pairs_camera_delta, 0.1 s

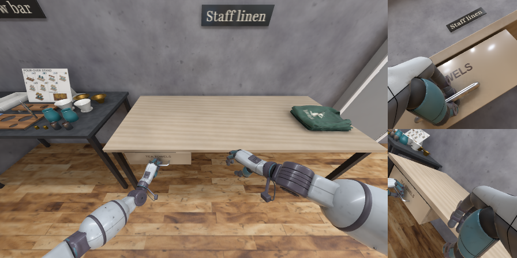R 190 184 617, -19 51 84, -49 -79 37, 32, tips 21 32 153, 30 84 154, 6 84 154. L -249 253 928, 18 -12 98, -11 98 14, 0, tips 22 -53 151, 31 -65 154, 6 -62 151. Base. Head 0 40. Camera 1456, 0 -77 -64

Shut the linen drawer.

R: position x=+0 y=+0 z=+0 grip=+1 thumb thumb_x=+0 thumb_y=+0 thumb_z=+0 | L: position x=+0 y=-1 z=+0 rotation rx=-0.1 ry=+0.0 rz=+0.0 grip=+6 thumb thumb_x=-1 thumb_y=+9 thumb_z=+2 index index_x=-1 index_y=-6 index_z=+1 middle middle_x=-1 middle_y=-11 middle_z=+4 | base forward=+0 left=+0 turn_left=+0.0
